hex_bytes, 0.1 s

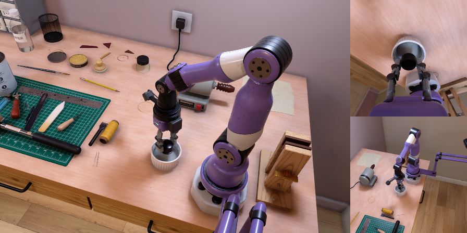R 17 614 486, 4 100 -5, 78 0 63, 34. Camera 691, 5 72 69, 100 -7 0

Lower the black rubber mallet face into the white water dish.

804804857800800800B3A
